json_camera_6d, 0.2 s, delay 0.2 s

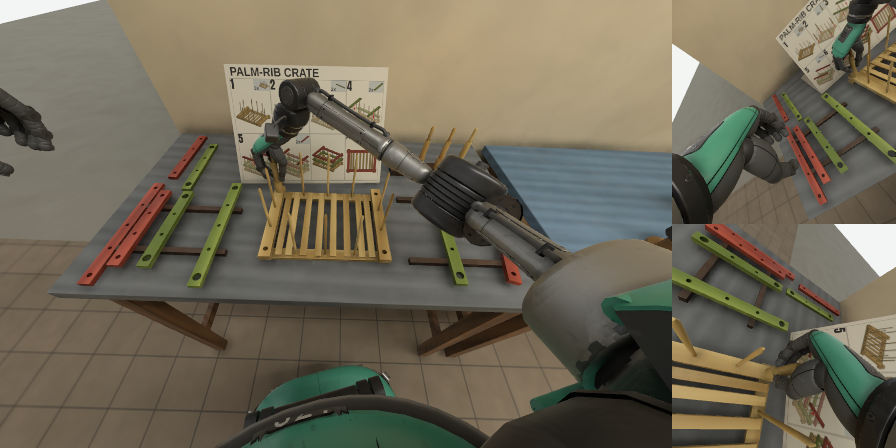R -155 -125 585, 8 64 76, -96 -16 24, 9, tips 16 34 124, 24 59 124, 6 57 124, -10 43 56, -22 42 50. L -431 -97 305, -3 61 79, -11 78 -61, 39, tips 15 -20 124, 21 -74 125, 4 -74 125, -12 -75 122, -27 -77 109. Base. Head -14 44. Camera 464, 3 -62 -78
{"right": {"position": [-0.155, -0.125, 0.585], "rotation": [-0.281, 0.747, -0.602, -0.956, -0.165, 0.242], "gripper": 0.009, "thumb": [0.016, 0.034, 0.124], "index": [0.024, 0.059, 0.124], "middle": [0.006, 0.057, 0.124], "ring": [-0.010, 0.043, 0.056], "little": [-0.022, 0.042, 0.050]}, "left": {"position": [-0.431, -0.097, 0.305], "rotation": [0.993, 0.110, -0.045, -0.115, 0.784, -0.610], "gripper": 0.039, "thumb": [0.015, -0.020, 0.124], "index": [0.021, -0.074, 0.125], "middle": [0.004, -0.074, 0.125], "ring": [-0.012, -0.075, 0.122], "little": [-0.027, -0.077, 0.109]}, "base": [0.000, 0.000, 0.000], "head": [-0.237, 0.772]}

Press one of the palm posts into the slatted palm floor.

{"right": {"position": [-0.153, -0.159, 0.543], "rotation": [-0.281, 0.747, -0.603, -0.956, -0.164, 0.243], "gripper": 0.018, "thumb": [0.016, 0.028, 0.124], "index": [0.024, 0.064, 0.125], "middle": [0.006, 0.063, 0.124], "ring": [-0.010, 0.043, 0.056], "little": [-0.021, 0.041, 0.051]}, "left": {"position": [-0.431, -0.096, 0.305], "rotation": [0.993, 0.110, -0.045, -0.115, 0.784, -0.610], "gripper": 0.040, "thumb": [0.015, -0.019, 0.124], "index": [0.021, -0.074, 0.125], "middle": [0.004, -0.074, 0.126], "ring": [-0.012, -0.075, 0.122], "little": [-0.027, -0.078, 0.109]}, "base": [0.000, 0.000, 0.000], "head": [-0.236, 0.772]}
